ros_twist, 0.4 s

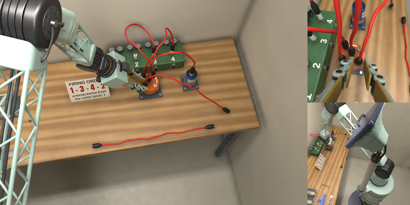R 753 309 125, 46 -27 -85, -51 -86 -1, 30. Base. Camera 405 -205 1438, 24 29 -93, 77 -64 0

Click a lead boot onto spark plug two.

twist: {linear: {x: -0.013, y: 0.007, z: 0.021}, angular: {x: 0.00, y: 0.00, z: 0.00}}
gripper: {position: 0.030}
cmd_vel: {linear: {x: 0.000, y: 0.000}, angular: {z: 0.000}}
